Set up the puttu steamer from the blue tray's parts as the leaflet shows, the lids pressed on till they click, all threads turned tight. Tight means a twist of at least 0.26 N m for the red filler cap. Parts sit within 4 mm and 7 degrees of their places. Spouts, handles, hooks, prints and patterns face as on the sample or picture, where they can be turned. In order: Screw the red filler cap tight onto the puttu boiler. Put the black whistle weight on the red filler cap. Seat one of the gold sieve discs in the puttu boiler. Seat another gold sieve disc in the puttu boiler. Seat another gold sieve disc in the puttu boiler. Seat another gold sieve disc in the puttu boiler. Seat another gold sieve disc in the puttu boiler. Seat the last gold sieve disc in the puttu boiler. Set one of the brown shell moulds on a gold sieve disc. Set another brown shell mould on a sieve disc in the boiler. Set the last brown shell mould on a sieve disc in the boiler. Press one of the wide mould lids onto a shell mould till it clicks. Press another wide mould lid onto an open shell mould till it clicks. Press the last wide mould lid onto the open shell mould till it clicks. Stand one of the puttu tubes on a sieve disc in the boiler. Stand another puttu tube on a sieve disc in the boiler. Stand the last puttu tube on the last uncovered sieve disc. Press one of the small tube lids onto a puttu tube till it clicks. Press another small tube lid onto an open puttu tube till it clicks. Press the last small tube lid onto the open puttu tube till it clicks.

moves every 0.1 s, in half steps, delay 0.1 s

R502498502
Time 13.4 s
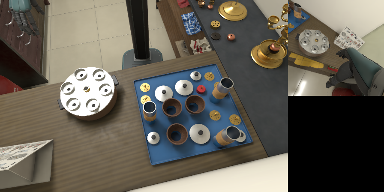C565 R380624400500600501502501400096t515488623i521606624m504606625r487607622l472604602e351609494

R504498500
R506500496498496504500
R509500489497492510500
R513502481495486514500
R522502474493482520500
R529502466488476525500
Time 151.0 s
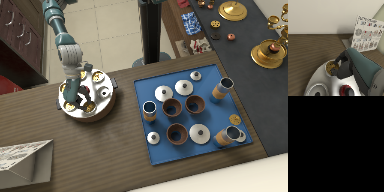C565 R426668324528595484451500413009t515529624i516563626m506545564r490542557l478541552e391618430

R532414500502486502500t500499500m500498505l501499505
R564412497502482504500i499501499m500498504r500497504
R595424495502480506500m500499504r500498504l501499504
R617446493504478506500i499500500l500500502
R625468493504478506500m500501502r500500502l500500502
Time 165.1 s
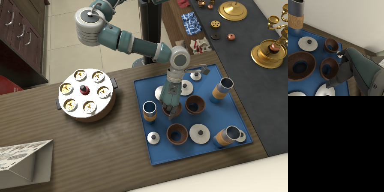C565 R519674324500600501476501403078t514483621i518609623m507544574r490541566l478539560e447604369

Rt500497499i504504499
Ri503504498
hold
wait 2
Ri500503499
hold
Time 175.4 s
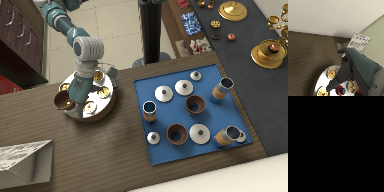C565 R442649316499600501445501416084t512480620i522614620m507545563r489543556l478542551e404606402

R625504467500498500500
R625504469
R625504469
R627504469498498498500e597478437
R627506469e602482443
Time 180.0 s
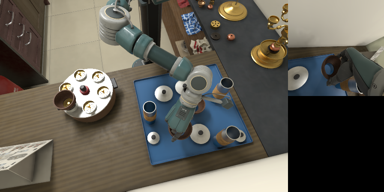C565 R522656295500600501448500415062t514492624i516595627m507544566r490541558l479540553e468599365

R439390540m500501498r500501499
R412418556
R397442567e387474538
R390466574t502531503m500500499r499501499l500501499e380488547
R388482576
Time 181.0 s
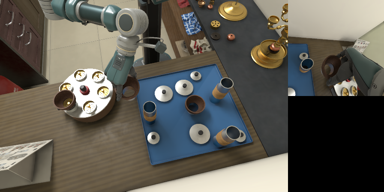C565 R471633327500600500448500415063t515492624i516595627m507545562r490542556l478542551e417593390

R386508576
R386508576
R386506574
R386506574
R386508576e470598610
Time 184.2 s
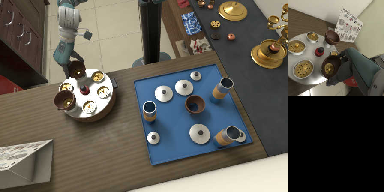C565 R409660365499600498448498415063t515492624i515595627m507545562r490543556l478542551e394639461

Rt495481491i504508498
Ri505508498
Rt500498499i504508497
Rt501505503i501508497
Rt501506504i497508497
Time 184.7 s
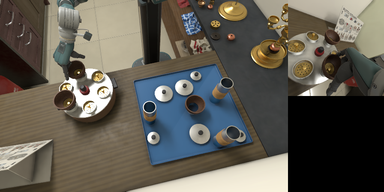C565 R409661365500600498448498415085t510474616i520602625m507545562r490543556l478542551e394639462

Rt501504502i494508496
Rt500502501i497509496
Ri502508497
Ri505506498
Ri505502499
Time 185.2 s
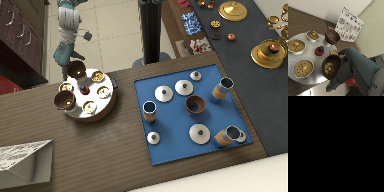C565 R409661365500600499448499415083t511480620i517612621m507545562r490543556l478542551e394639462

hold
hold
Ri501499501
R502500498i500498501
Ri500500501
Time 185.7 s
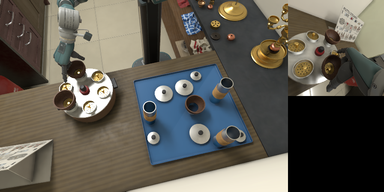C565 R409661365500600499448499415083t511481620i522613621m507545562r490543556l478542551e394639461

R502500498i500501499
hold
hold
hold
R502494500i500504498
R502488500
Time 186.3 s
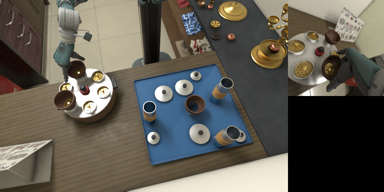C565 R409661365500600499448499415082t511481620i522610622m507545562r490543556l478542551e394639461

R504476500
R508462499e497500480
R533446484
R561440464500498500500
R592456447500496500500
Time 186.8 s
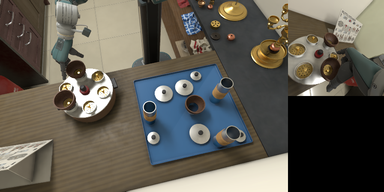C565 R413652363500600499448499415082t511481620i522611622m507545562r490543556l478542551e392634451

R611476438500494500500e494440389
R621492439e507438380
R625500441500496500500
R624504445500494500500
R626504449500494500500
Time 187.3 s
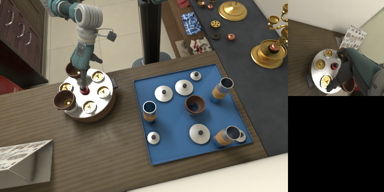C565 R439648348500600499451499413082t511481620i522611622m507545562r490543556l478542551e393620426

R628502453500494500500
R629502457500494498500
R629502461500492498500e582440400
R629502465500492498500e589446408
R630500472498494500500e599452415
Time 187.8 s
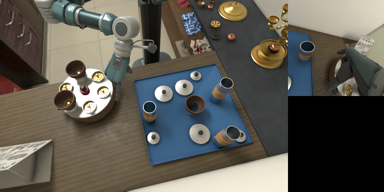C565 R473649335500600500456500410082t511481620i522611622m507545562r490543556l478542551e409602395

R632504476500494500500
R634504480500492498500
R636504484500492498500
R633508490500494500500
R633516494500494500500
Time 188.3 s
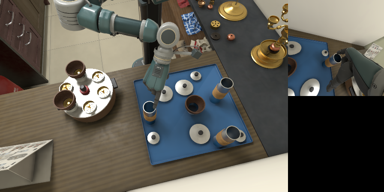C565 R508651328500600501462501408082t511481620i522611622m507545562r490543556l478542551e438592375

R628532499498494498500
R620548503498494498500
R598568505500494498500e594530481
R572580507
R538574505
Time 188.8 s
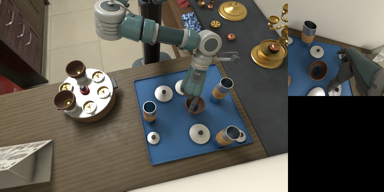C565 R542664327500600502467501406082t511481620i522612622m507545562r490543556l478542551e471598365

R516556503498498500500
R504530502
R502512504
hold
hold
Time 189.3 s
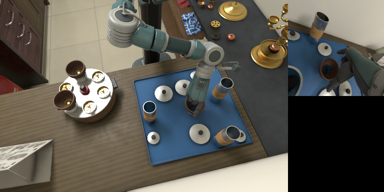C565 R545674327500600501468501405082t511481620i522612622m507545562r490543556l478542551e474602365

hold
hold
hold
R500498504
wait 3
R500512504
R500526504
R502532504
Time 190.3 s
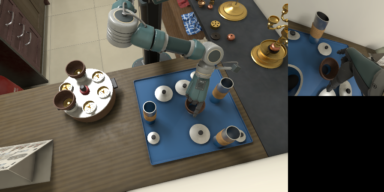C565 R545675328500600501468501405083t511481620i522612622m507545562r490543556l478542551e474603365

R502526504
R500522504
R500516504500498500500
R502510502
hold
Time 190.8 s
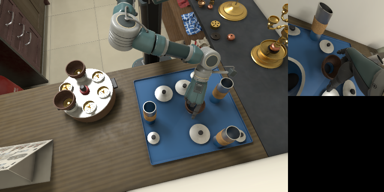C565 R545682328500600501469501405083t511481620i522612621m507545562r490543556l478542551e475606364

hold
hold
Rt504512505i493489504m499499512r500497510l501497509
R500500502
R500502502t503509503
Rt501507501i499496501
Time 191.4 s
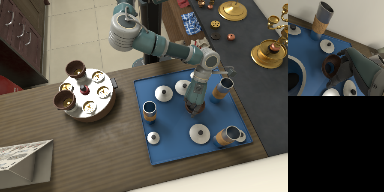C565 R545682328500600501469501405069t514489623i516603625m506543572r490540564l479539558e475606364

Rt500505502i500497501
Rt500509503i500494502m500500498r500500499l500501499
R500498502m501500497r500501498l500501498
Rl501500498
R502494504i500494502m500500498r500501498l501500498
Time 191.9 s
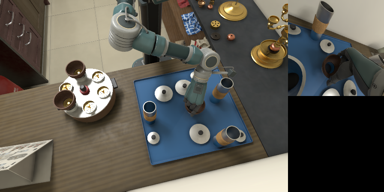C565 R545683328500600501469501405063t515494625i515599626m506544572r490541564l478540558e475607364

R502488504t500508502i500492502m500500498r500500498l500500498
R502474502t500509502i500490502m500500498r500500498
R502458502t500512502i500490502m500500498r500500498l500501498
R502426502t500513503i500490502m500500498r500501498
R496400504t500514502i500488502m500500498
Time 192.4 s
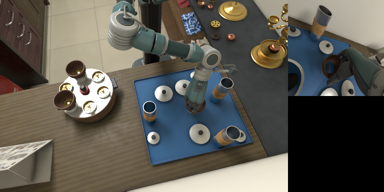C565 R545678328500600501469501405062t514494625i515598626m506544569r490541562l478540556e474604365

R475384506500502500500t500514502i500486502r500501498l500500499
R451384508t501515502i501484502m500500499
R425396513t501516502i501484502m500500499l500500499
R405414515t501518502i501484502m500500498r500500499
R390434518t500519502i500483502r500500499l501500499
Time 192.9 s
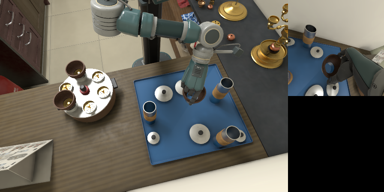C565 R533648330500600501468501405060t515495625i516596626m506544567r490542559l478541554e456589370

R384448518500502502500t500520502i500482502r500500499
R378460519t500521502i500480502m500501499r500501499l500501499e386498548
R376468519t501522502i501479502m500501499r500501498l500501499e386508556
R372476519502502500500t501524502i501477502m500501499l500501499e387522564
R372480519
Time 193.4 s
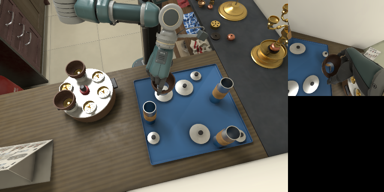C565 R504637333500600501467501406059t514496625i515596626m506545565r490543558l478541553e432589380

R372482521t501525502i500475502m500500498l500500499
R372482521
R372490519500502500500
R374498519
R376516519500502502500
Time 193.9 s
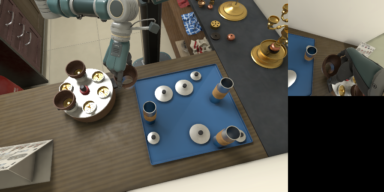C565 R469633338501600501466502406059t514496625i515596626m506545563r490543557l478542551e406601400

R382536519500502502500
R407560515
R437576509
R469570506
R490552503e494518524
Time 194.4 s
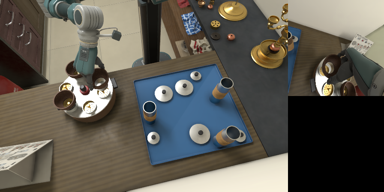C565 R441647342500600501465502406059t514496625i515596626m506545563r490543557l478542551e393618424

R500530502e497514512
R502512502
hold
hold
R502498502
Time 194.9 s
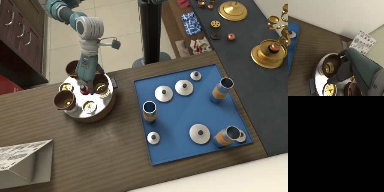C565 R441653342500600501465501406059t514496625i515596626m506545563r490543557l478542551e393620425

hold
hold
R502504504
R502510504
R502514504
R502514504
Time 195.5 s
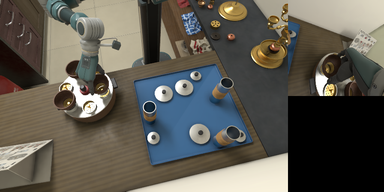C565 R441655342500600501465501406059t514496625i515596626m506545563r490543557l478542551e393620425

R502518502
R502520502
R502520502
R502516502
R502508502
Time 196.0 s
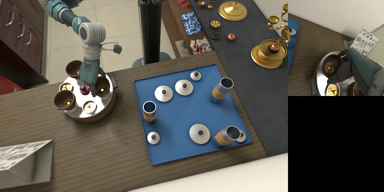C565 R441660342500600501465501406059t514496625i515596626m506545563r490543557l478542551e393620426

R502502504
hold
hold
Rt497495499i500499501r500501499
Rt496486495i500511497
Rt496484494
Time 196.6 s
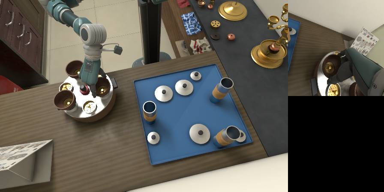C565 R441661342500600501465501406061t514495625i515597626m506545563r490543556l478542551e393620426

Rt497486494i500511496
Rt499496499i503511496
Rt500501501i505508497
Ri505506498
Ri504502499
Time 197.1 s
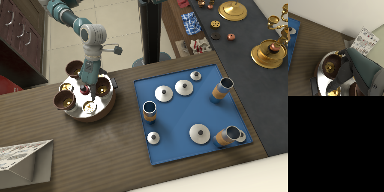C565 R441661342500600501465501406083t510480620i517612621m506545563r490543556l478542551e393620426

hold
hold
R502494502i501500500
R502488502i500499501
R500482502i500499501
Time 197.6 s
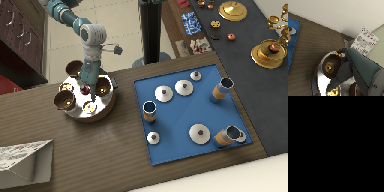C565 R441661342500600501465501406083t510481620i521614620m506545563r490543556l478542551e393620426

R500476502i500501500
R502474502
R502476502
R502484502
hold
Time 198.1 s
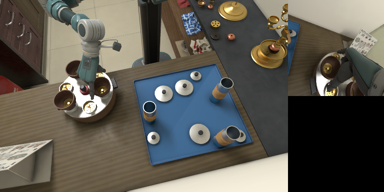C565 R441655342500600501465501406083t510481620i521614621m506545563r490543556l478542551e393619425

hold
hold
R502480502t505512504i493487504m500499512r500497510l501497508
R506458502t505517504i493481504
R520432497498496500500t504516503
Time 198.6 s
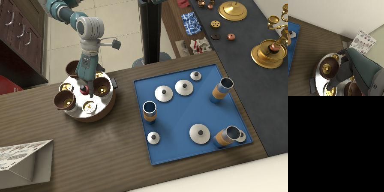C565 R441651342500600501465501406067t514490623i516601625m506543572r490540564l479539557e393618424

R539420491500494502500t501513501i499490500
R571428483500494502500i500490500
R600450477500494500500i500487500
R618482483500492500500t500503498i500488500
R623506491500492500500t500508500i500488500e550446425
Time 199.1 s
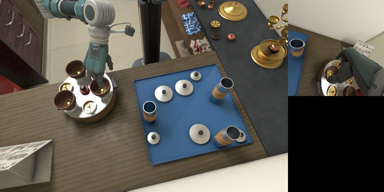C565 R461636337500600501470501404043t515504624i515582625m506544575r490540566l479539559e401606406

R624526503500490500500t500512500i500488500e553450432
R619536513500490498500t500512500i500495500e557456438
R615548523500492498500t500510500i500496500e561472438
R608554530498492500500t500505500i500499500e567482439
R602566536500490500500t501503500i501491499m500500499r500500499l500501500e564492443
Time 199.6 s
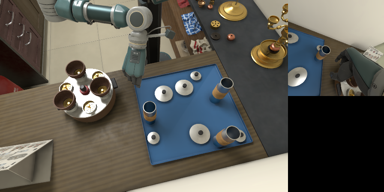C565 R492647340499600501478501402023t515519624i515572625m506544575r490540566l479539559e418596388

R591578539500490498500t501500500i500498500r500500501e568504447
R575592538500492498500t500501500i500499500r500500501e562516452
R560600532500494498500t501511498i501492498m500500499r500500499l500500499
R540602523500494498500t500502500i500502500m500500501r499500500l501500500
R523596514500494500500t500501500r500499500
